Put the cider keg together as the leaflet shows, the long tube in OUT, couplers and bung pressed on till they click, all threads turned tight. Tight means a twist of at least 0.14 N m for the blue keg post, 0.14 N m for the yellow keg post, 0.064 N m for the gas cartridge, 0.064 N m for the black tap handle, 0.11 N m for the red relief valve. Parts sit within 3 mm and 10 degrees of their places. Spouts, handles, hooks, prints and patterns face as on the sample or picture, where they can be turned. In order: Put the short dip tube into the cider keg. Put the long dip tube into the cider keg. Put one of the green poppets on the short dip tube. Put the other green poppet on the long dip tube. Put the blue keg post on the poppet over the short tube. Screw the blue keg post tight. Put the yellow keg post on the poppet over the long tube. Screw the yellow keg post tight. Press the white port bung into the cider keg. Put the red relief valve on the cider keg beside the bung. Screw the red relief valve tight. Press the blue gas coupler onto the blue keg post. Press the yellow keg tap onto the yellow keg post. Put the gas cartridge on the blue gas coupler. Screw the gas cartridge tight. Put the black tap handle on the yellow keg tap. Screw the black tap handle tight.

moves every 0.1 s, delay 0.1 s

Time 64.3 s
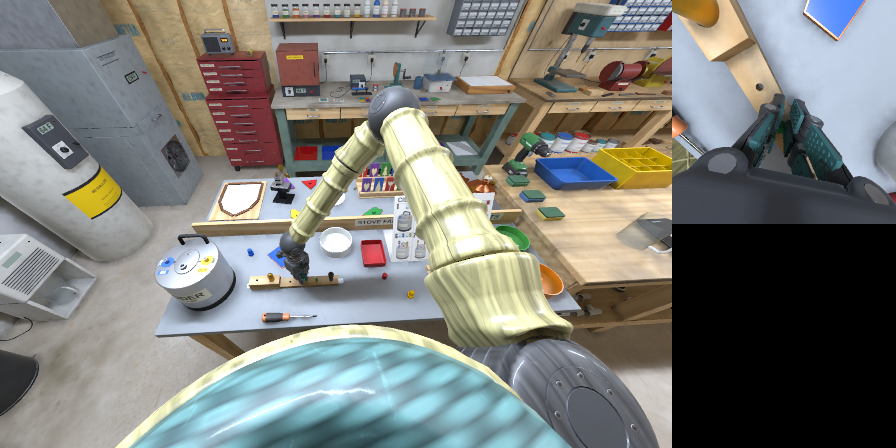C547 R462708365500600500564500577011e531553383 E480548

hold
R500488500
R497473499
R488461499500499500500e504473495
R478458498500498500500e499475494
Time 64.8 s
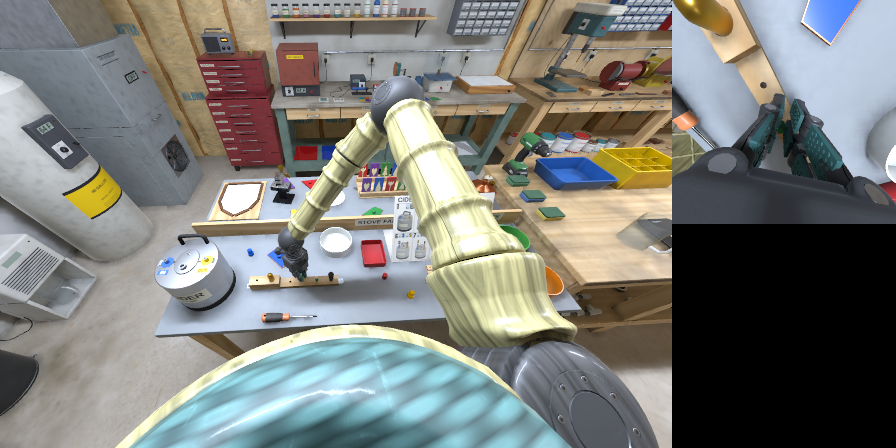C547 R460698365500600500564500577011e532545381 E480548

R468461498500498500500e490478493
R460467498500498500500e482484493
R456470498500498500500e480490494
R456471499500498500500e480492494
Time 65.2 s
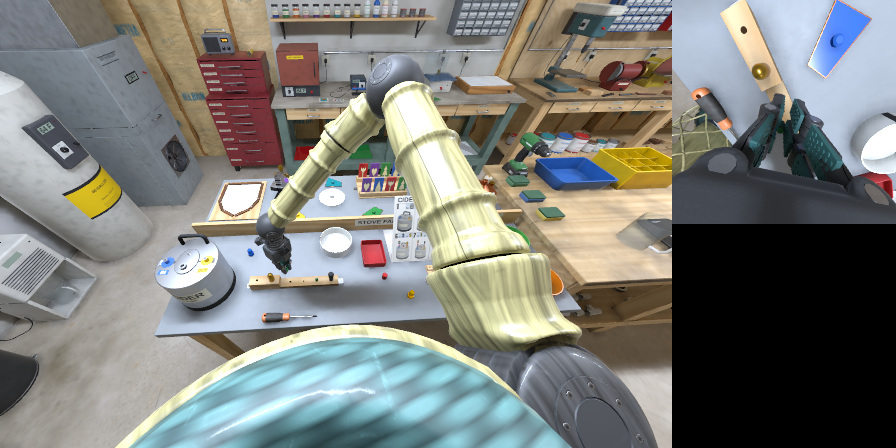C548 R446684364500600500561500579011e528539379 E480548

R456472498500498500500e478493493
R456472498500498500500e477494493
R455472498500498500500e477496493
R455473498500498500500e475497492
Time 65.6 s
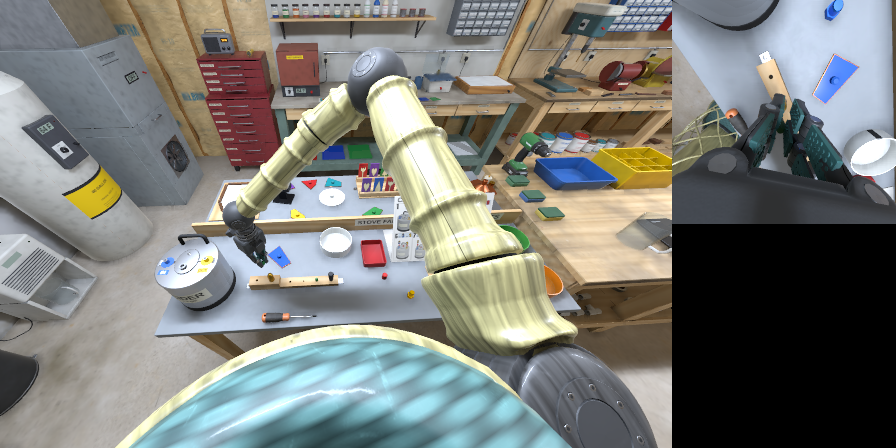C547 R427672364500600500559500581011e518536376 E480548

R455474498e475497491
R455474498500498501500e474498491
R454475498e473499490
R453478498500498500500e470503489
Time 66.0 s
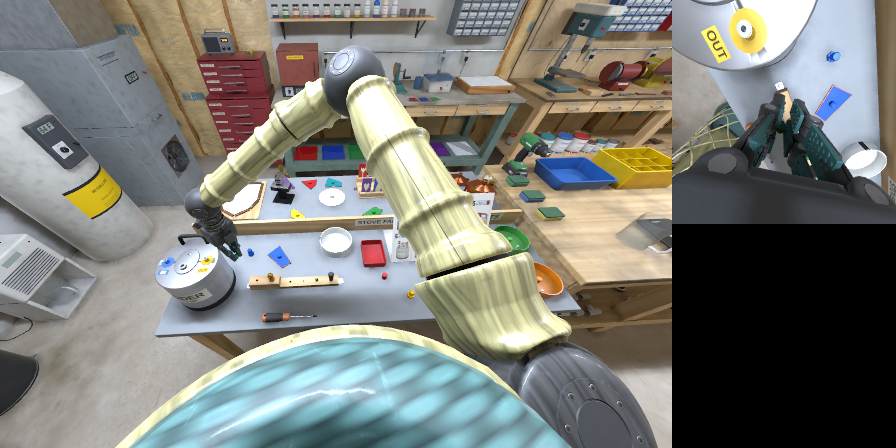C547 R407660363500600500556500583011e507534372 E480548

R450484498500498500500e467509489
R449490498500498501500e464513488
R448495498500498501500e461515485
R448498498501498500500e460519483
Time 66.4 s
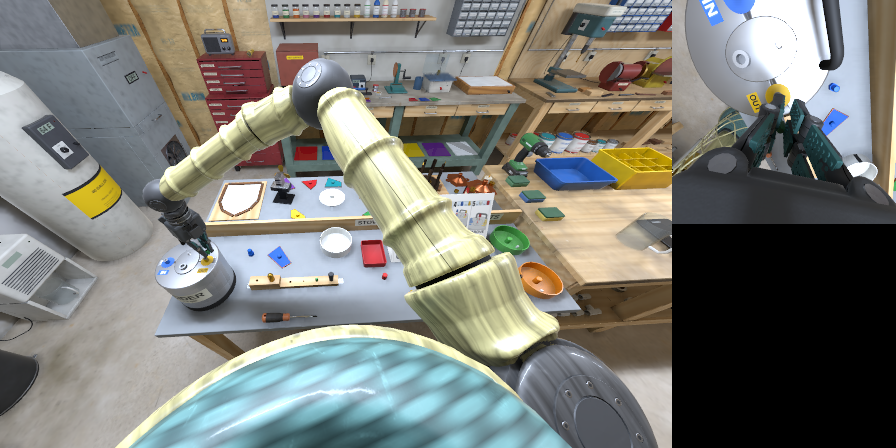C548 R381653362500600499554501584011e488539365 E480548

R448501497501498500500e459524482
R448502497501498501500e460524480
R451505498e461524478
R455507499501499501500e464525477
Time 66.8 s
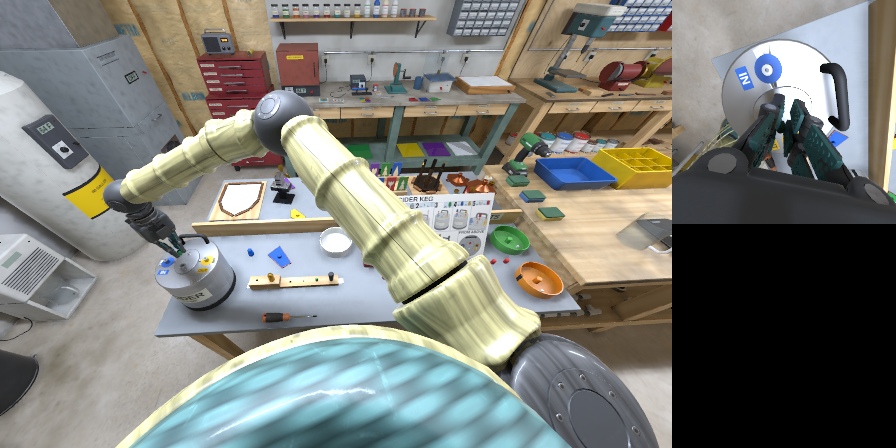C547 R361654361501600499552500586011e474548359 E480548

R465507499501498501500e471521480
R475506499e479517485
R488503500
R497501501
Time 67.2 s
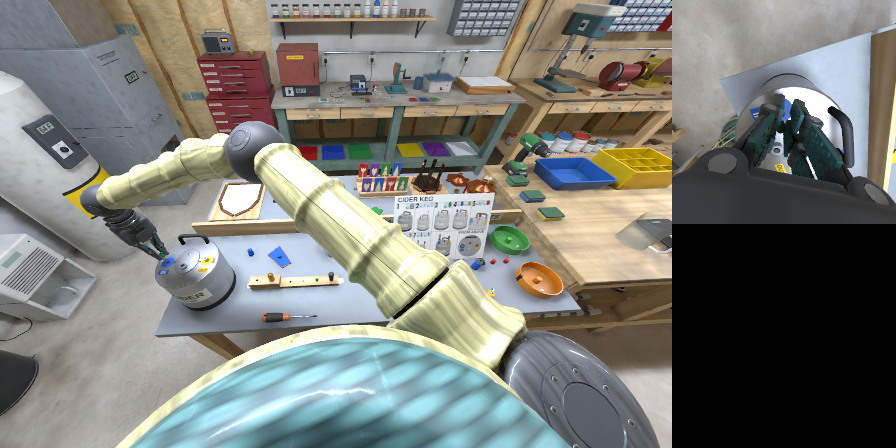C547 R348657360501600500550500587011e461558350 E480548

hold
hold
hold
R500502499
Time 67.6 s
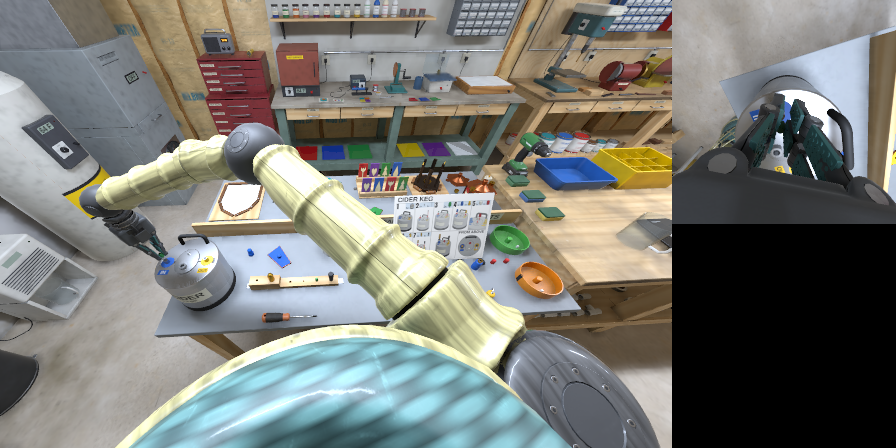C547 R347657361500600500550500587011e460558350 E480548

R500504499
R500505499
R499506499
R499506499
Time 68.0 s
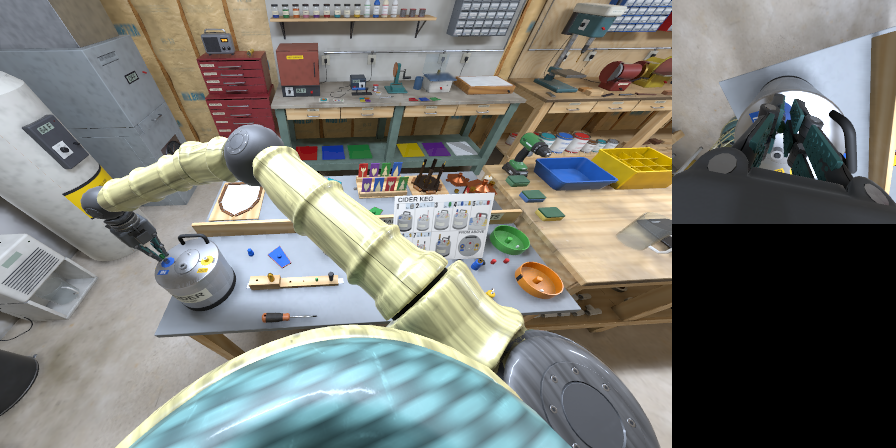C547 R347658360500600500550500587011e460559349 E480548

R500506500
R501505500
R501505500
hold
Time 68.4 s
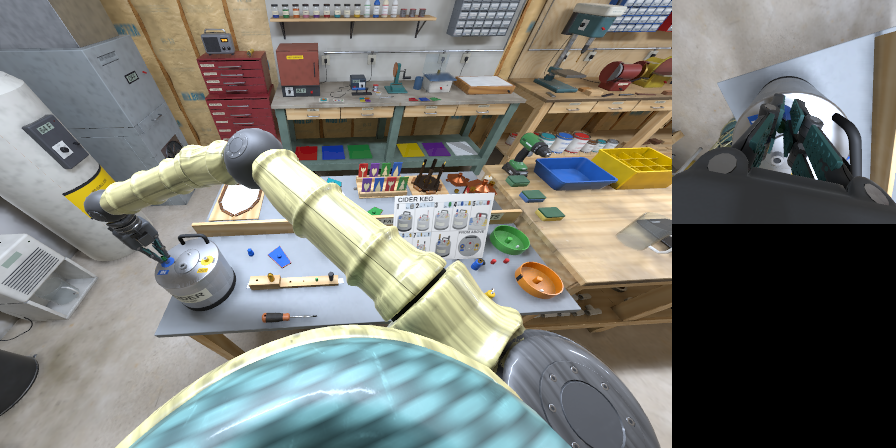C547 R347661360500600500550500587011e459560349 E480548

hold
hold
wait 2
R500500500500500500515
hold
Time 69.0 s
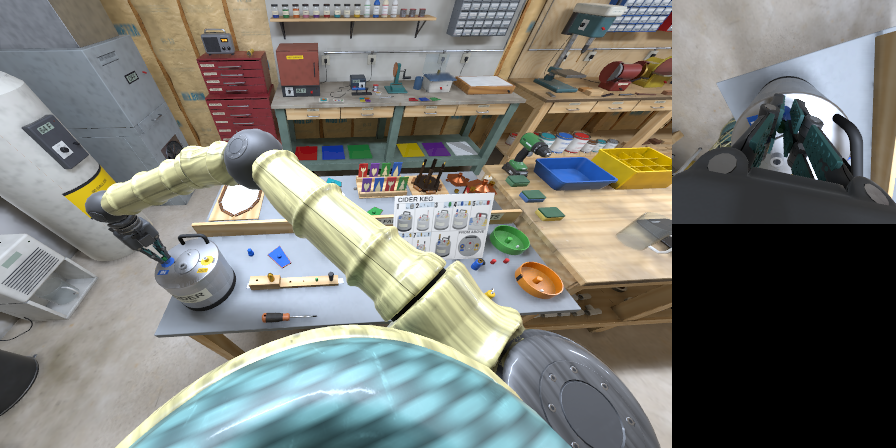C547 R347661360500600500550500587011e459561349 E480548

hold
hold
hold
hold
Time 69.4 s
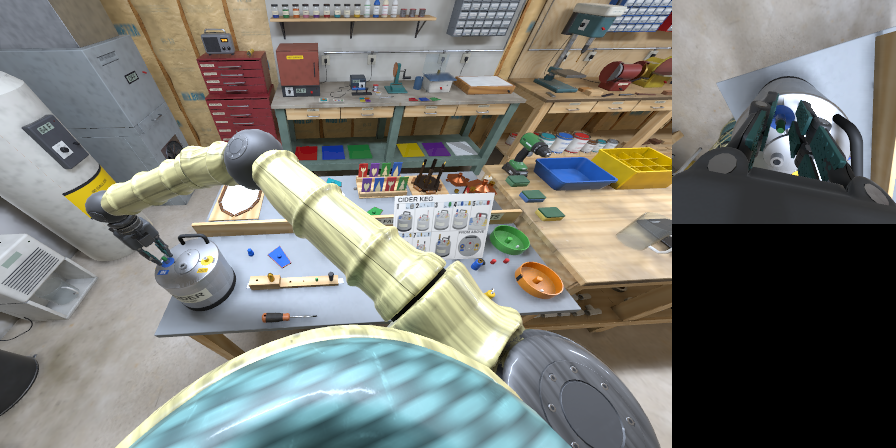C547 R347662360500600500550500587026e459561349 E480548

hold
R500497499
R500486499
R504475500500500500506
R519474501e518476513
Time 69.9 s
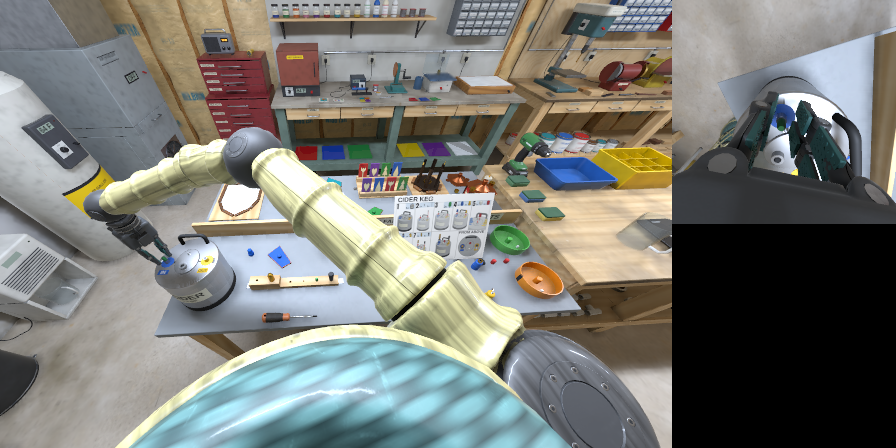C548 R347659360500600500550500587026e460559349 E480548

R534479501e532473522
R545491502e538474525
R551501502e539477524
R552506502e540482523
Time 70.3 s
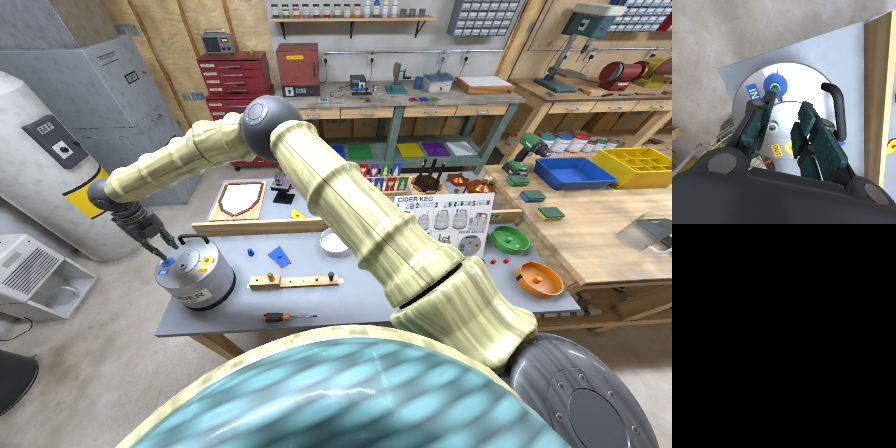C548 R360651361499600501550500587032e471547357 E480548

R551507501e539484520
R552508502e539485518
R552509502e538487516
R552511502e537490515
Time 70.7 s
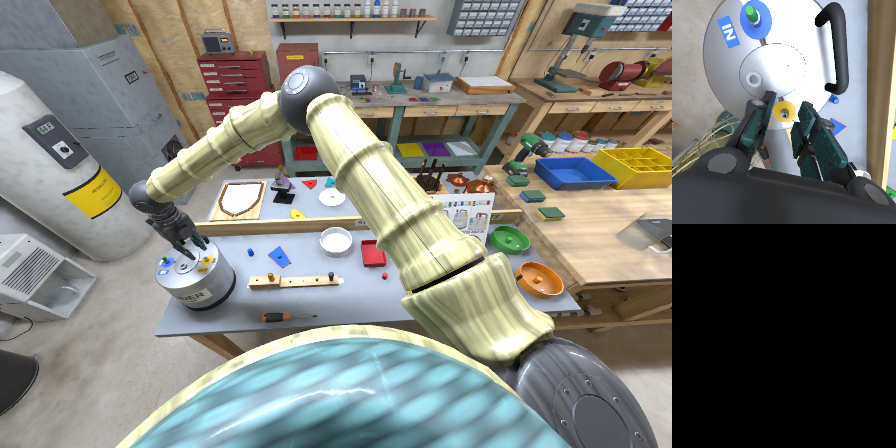C547 R383654362499600501550500587032e489539366 E480548

R551514501e535492513
R549516501e533495512
R549519502e532497511
R548521502e530499510
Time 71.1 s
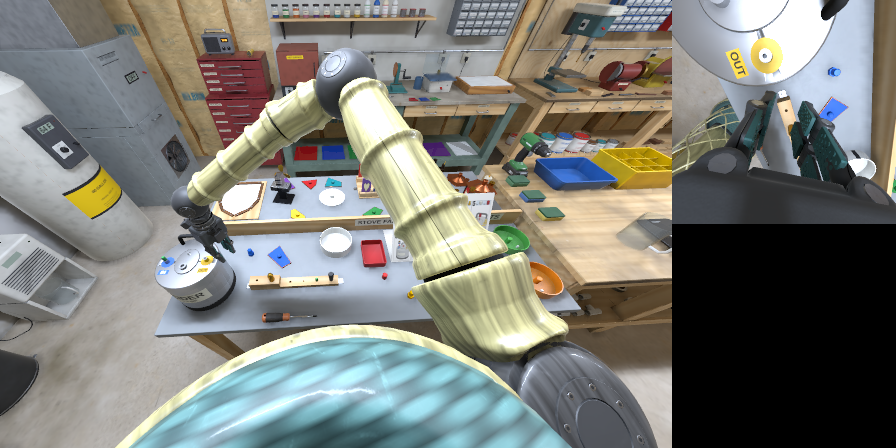C547 R407661362499600501550500587032e509534373 E480548

R547522501e529500509
R546523501e527502508
R545523502e525503507
R546524502e526504507
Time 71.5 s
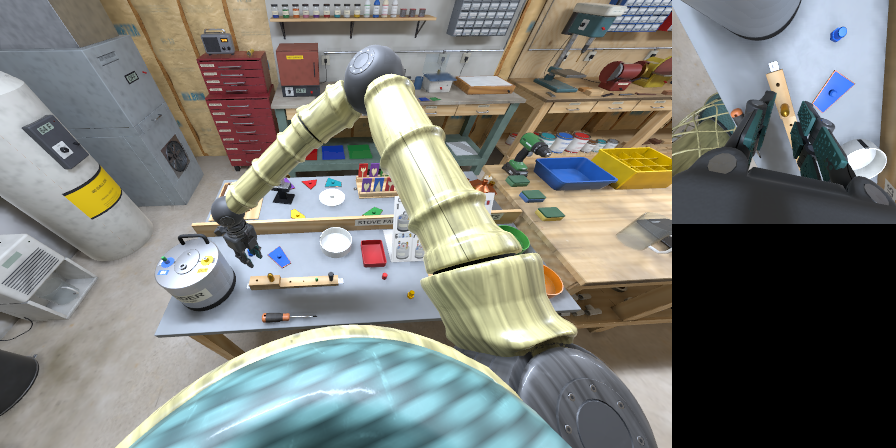C547 R426669363499600500550500587032e518535376 E480548

R546524501e526505507
R545524501e525506506
R545524502e526507506
R546524502e526507505
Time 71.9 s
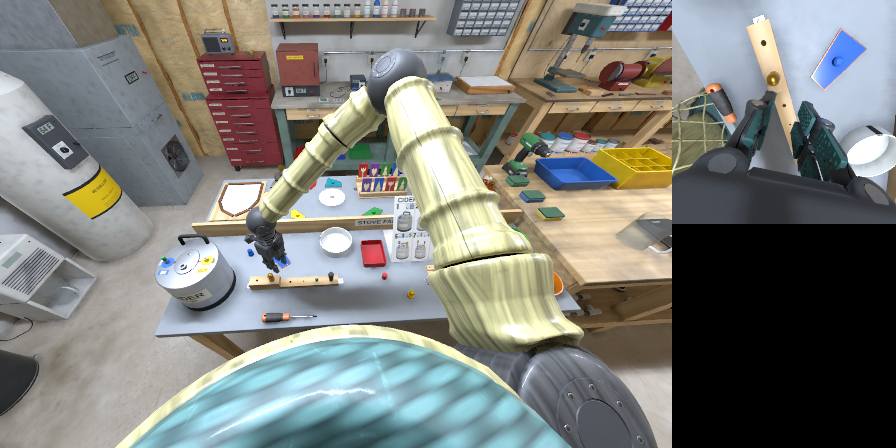C547 R446680363499600500550500587032e530537379 E480548

R545524501e525507505
R543523501e523508504
R539520502e522508503
R530516501e520508503
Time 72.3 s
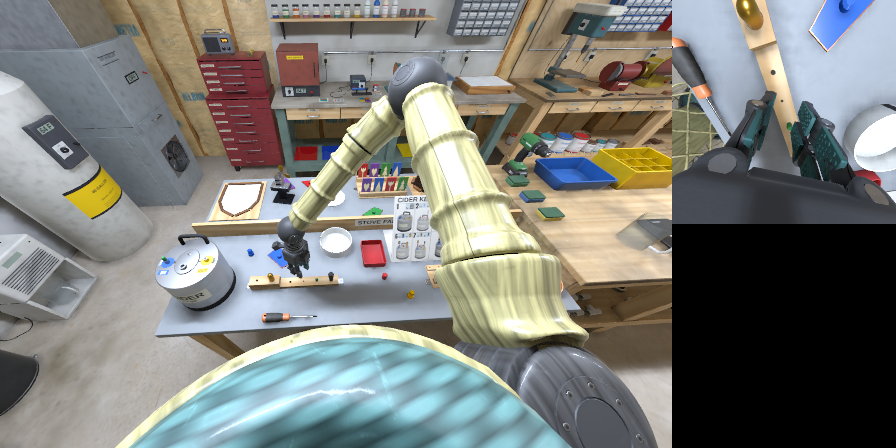C547 R466691364500600500550500587032e541540381 E480548

R521511501
R511506500
R503502499
hold
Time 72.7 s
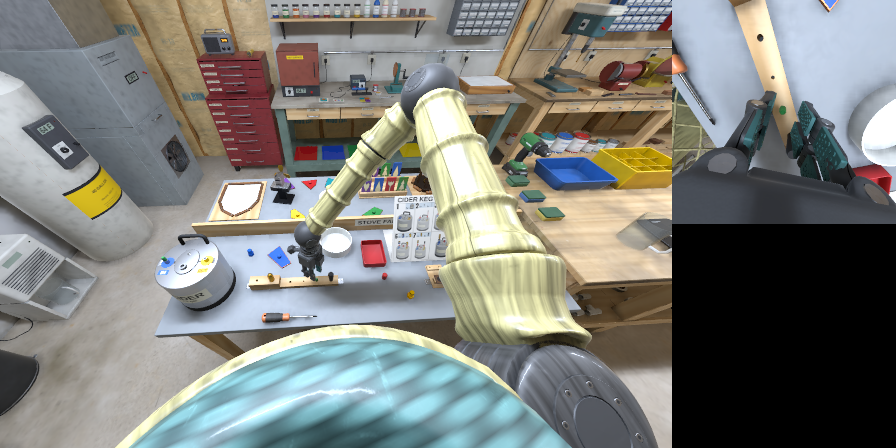C548 R476696365500600500550500587032e548543382 E480548

hold
R499508501
R499517502
R499521502
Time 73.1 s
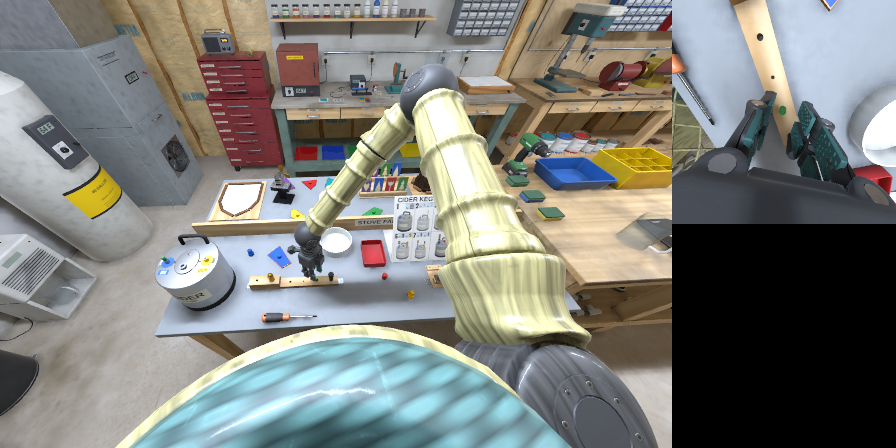C547 R476697365500600500550500587032e547544382 E480548

R499521502e496518504
R500518500
R500513500500500500478
R499508500
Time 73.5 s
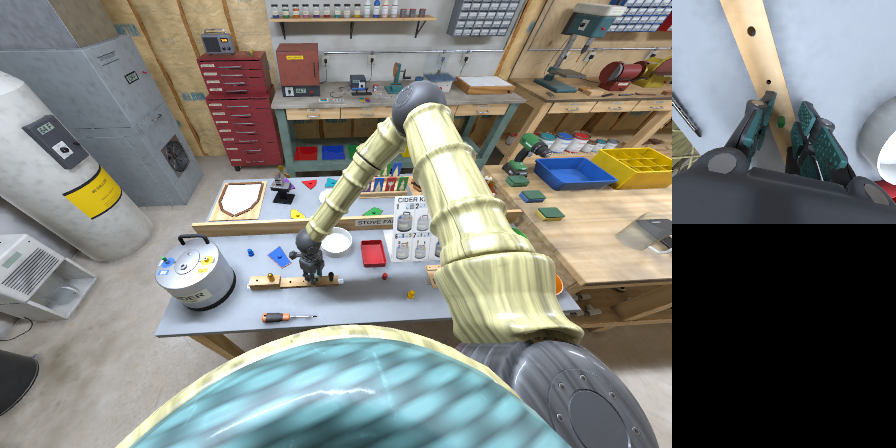C548 R476707365500600500550500587032e544551383 E480548

R499504500
hold
R500501499500500500497
hold
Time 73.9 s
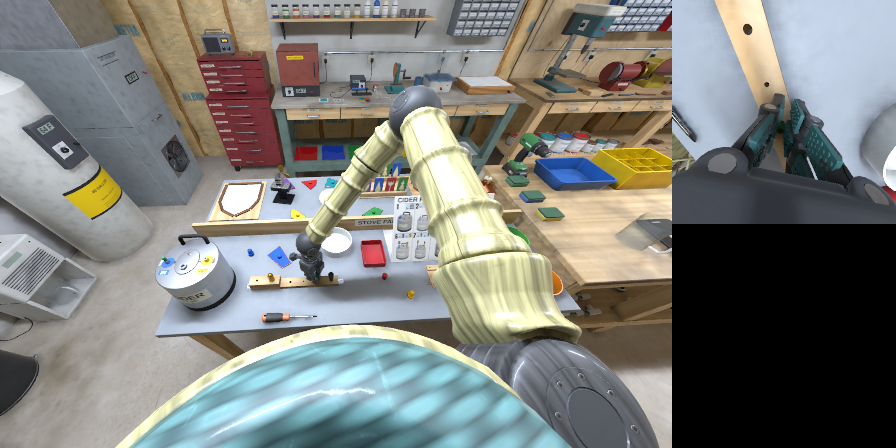C547 R476709365500600500550500587011e544553384 E480548

hold
hold
hold
R500487500500499500500
R497473499500497500500
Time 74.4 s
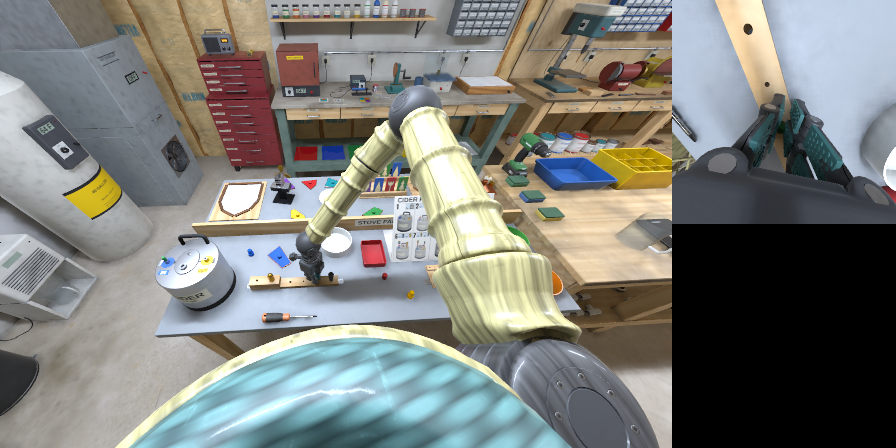C547 R476709365500600500550500587011e543553384 E480548

R486464499500496500500e499473494
R473462498500494500500e493477494
R461466497500493500500e482481494
R455473497500493500500e472486494
